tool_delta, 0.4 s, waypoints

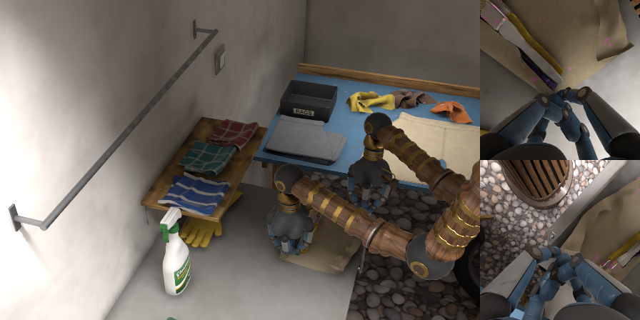R 381 1246 1438, -6 98 -19, -95 0 33, 0, tips 0 -10 178, -25 0 113, 0 9 177, 14 0 153. L 135 1262 1270, 5 100 5, 95 -3 -32, 0, tips 0 4 174, -25 0 113, 0 -14 179, 16 0 149. Base. Camera 2206, -1 59 81, 100 1 0

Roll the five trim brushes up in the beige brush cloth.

R500500500t500509494i499500500m500497499r502500498 L502500479t500498499i499500501m500510494r503500498
